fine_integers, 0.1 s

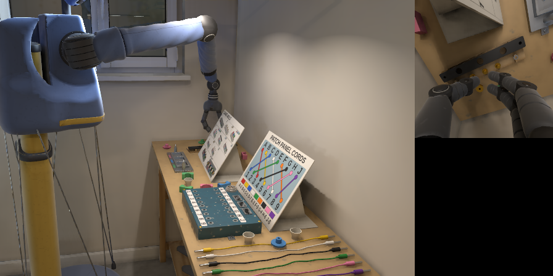R 851 80 987, 0 2 -100, -79 61 1, 15, tips 0 -20 176, 15 18 178, -15 18 178. Base. Camera -225 -1920 1566, 45 85 -27, 89 -46 2
85105,7974,98686,-13768,28105,272,1548,0,-1980,17617,1517,1818,17796,-1517,1819,17796,0,0,0

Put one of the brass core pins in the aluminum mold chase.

85356,8558,96672,-13661,27594,1506,1590,0,-2010,17628,1517,1778,17746,-1517,1779,17746,4,17,1
